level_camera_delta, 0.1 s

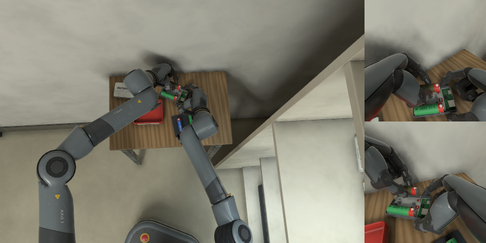R 22 1161 379, -57 78 25, 48 7 88, 34, tips 17 14 124, 27 84 125, 6 45 64, -14 43 56. L -15 1125 420, 40 90 -19, -17 -13 -98, 3, tips 16 -32 123, 24 -57 124, 6 -45 64, -14 -43 56. Base. Camera 1176, 2 97 24, 100 -2 0

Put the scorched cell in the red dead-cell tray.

R500501499500500500501t501500500i500502500m500500500r500500500 L500497499500500500497t507478492i498520490m500500500r500500500 B500500500
